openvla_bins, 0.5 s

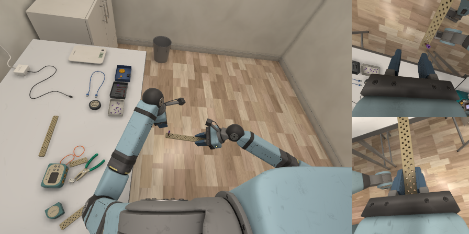R 108 112 855, -86 25 45, 7 -82 57, 24. L -60 15 792, 12 47 88, 13 87 -48, 41. Camera 871, 14 -56 -82

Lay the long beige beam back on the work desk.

128 128 128 128 128 128 1 159 154 121 109 140 164 112
